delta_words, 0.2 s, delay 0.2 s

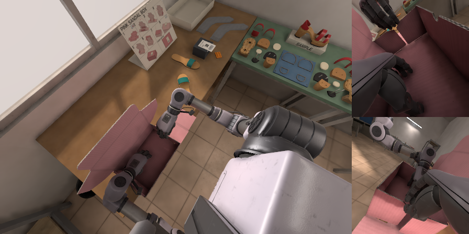R -45 663 153, -9 95 -31, -57 -30 -76, 5, tips 15 36 123, 21 54 124, 5 56 124, -12 57 122, -29 53 110. L -172 754 15, 0 100 0, -40 1 -92, 74, tips 15 -2 124, 25 -92 125, 5 -91 124, -15 -92 122, -37 -88 109. Base. Camera 1591, 0 93 36, 100 0 0

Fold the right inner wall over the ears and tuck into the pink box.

R right 53 up 26 away 33 tipnear 9 cw 17 tipleft 19 open 36t500482501i502521502m500520501r498519500l495522500 L down 11 near 1 tipaway 0 open 1t500499500i500500500m500499501r500499500l499496499
